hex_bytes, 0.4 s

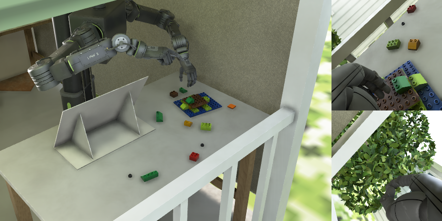R 13 661 1307, 50 87 0, 87 -50 0, 0, tips 28 65 79, 24 92 102, 5 34 54, -8 32 50, -18 31 46. L 96 969 1751, -8 100 -2, -58 -3 81, 50, tips 13 -8 105, 17 -70 105, 3 -71 106, -10 -71 102, -24 -73 92. Base. Camera 1077, 0 55 84, 100 0 0

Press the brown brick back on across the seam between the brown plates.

80A7FF7F7800800800FFE80080080080080080080080080080080080080080080082DAA47B47F3775842615800800800800800800800800800800800800800800800800800800
